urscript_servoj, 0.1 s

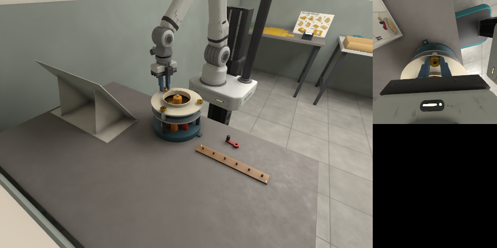R joints 11 9 131 0 41 90, 421 -68 166, 0 0 -100, -99 17 0, 25. Torso joints 485. Base. Camera 993 458 578, -64 -44 -63, -59 80 5
servoj([0.1843, 0.1506, 2.2805, -0.0039, 0.7098, 1.5626])
rq_move(197)
set_torso([0.485])
set_base([0.000, 0.000, 0.0000])

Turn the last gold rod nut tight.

servoj([0.1842, 0.1511, 2.2804, -0.0039, 0.7095, 1.5708])
rq_move(162)
